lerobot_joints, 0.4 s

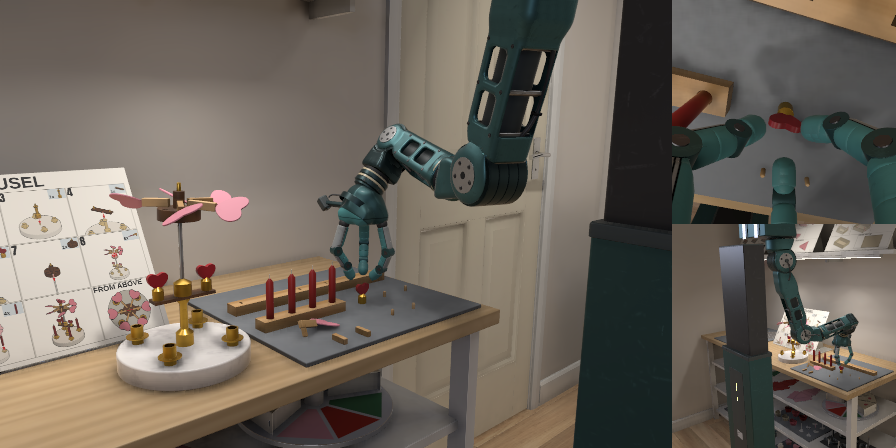R joints 14 9 94 41 -101 98, 438 -18 872, 0 0 -100, -23 -97 0, 30, tips 0 -24 153, 20 12 152, -20 12 152. Torso joints 772. Base. Camera -368 689 1162, 77 -61 -18, -62 -78 0
{"j1.pos": 14.5, "j2.pos": 9.4, "j3.pos": 94.3, "j4.pos": 41.2, "j5.pos": -101.1, "j6.pos": 98.0, "grip.pos": 21, "thumb_x.pos": 0.0, "thumb_y.pos": -24.0, "thumb_z.pos": 152.6, "index_x.pos": 20.1, "index_y.pos": 11.6, "index_z.pos": 152.2, "middle_x.pos": -20.2, "middle_y.pos": 11.7, "middle_z.pos": 152.0, "t1.pos": 771.8, "forward.pos": 0.0, "left.pos": 0.0, "turn_left.pos": 0.0}

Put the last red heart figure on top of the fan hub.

{"j1.pos": 14.6, "j2.pos": 9.5, "j3.pos": 92.5, "j4.pos": 41.1, "j5.pos": -100.2, "j6.pos": 96.5, "grip.pos": 23, "thumb_x.pos": 0.0, "thumb_y.pos": -25.3, "thumb_z.pos": 152.6, "index_x.pos": 21.5, "index_y.pos": 13.0, "index_z.pos": 152.3, "middle_x.pos": -21.9, "middle_y.pos": 13.2, "middle_z.pos": 152.0, "t1.pos": 771.8, "forward.pos": -0.1, "left.pos": 0.0, "turn_left.pos": 0.0}
